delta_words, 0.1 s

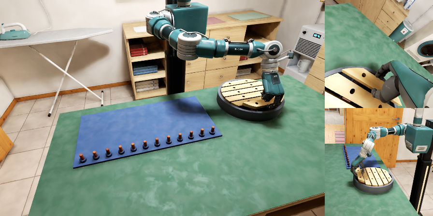R 447 501 677, -5 98 20, 24 21 -95, 31, tips 16 21 124, 24 67 126, 7 67 125, -10 43 56, -22 42 51. Base. Camera 586, -2 61 79, 100 4 0

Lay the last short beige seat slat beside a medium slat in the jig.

R left 1 away 1 close 15t502518496i499489497m499493497r500500500l501499501 B500500500
